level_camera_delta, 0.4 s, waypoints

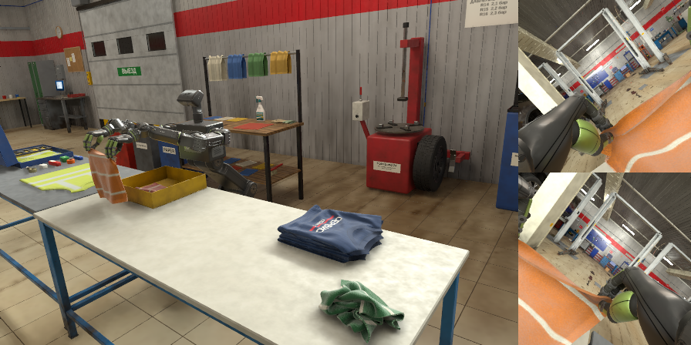R -952 426 2039, -34 81 -48, -46 -59 -67, 0, tips 13 44 123, 22 56 126, 4 57 126, -13 50 122, -27 52 110. L -787 431 1882, -41 81 -41, 59 58 57, 1, tips 14 -34 124, 21 -50 125, 6 -51 127, -12 -47 122, -27 -49 109. Base. Camera 729, -2 29 96, 100 6 0

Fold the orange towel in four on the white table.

R497444501494506504500t507530483i497480491m501488494r500499500l500499500 L501444496494496506499t505465482i497522489m499513493r500499500l500500500 B500500500
